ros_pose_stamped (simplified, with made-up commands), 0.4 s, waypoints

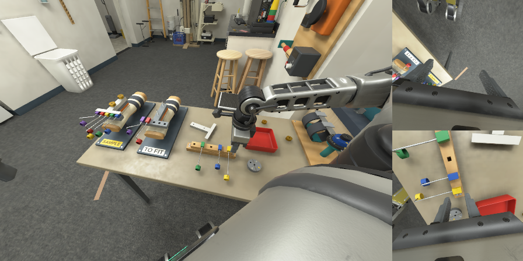R 293 -318 878, 3 -2 -100, 73 -68 4, 34. L 334 227 1095, 0 0 -100, 0 100 0, 110. Base. Head -31 47. Camera 108 -41 1285, 59 -35 -73, -51 -86 0
right_pose: {position: {x: 0.2928, y: -0.3178, z: 0.8775}, orientation: {x: 0.917, y: 0.398, z: 0.009, w: 0.015}}
right_gripper: {position: 0.0338}
left_pose: {position: {x: 0.3341, y: 0.2272, z: 1.0950}, orientation: {x: -0.001, y: 1.000, z: 0.000, w: 0.000}}
left_gripper: {position: 0.1100}
base: {forward: 0.0000, left: 0.0000, turn_left: 0.000}
head: {pan: -0.534, tilt: 0.824}

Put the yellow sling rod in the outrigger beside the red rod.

right_pose: {position: {x: 0.2945, y: -0.3189, z: 0.8533}, orientation: {x: 0.917, y: 0.398, z: 0.007, w: 0.015}}
left_pose: {position: {x: 0.3343, y: 0.2272, z: 1.0949}, orientation: {x: 0.000, y: 1.000, z: 0.000, w: 0.000}}
base: {forward: -0.0002, left: 0.0000, turn_left: 0.000}
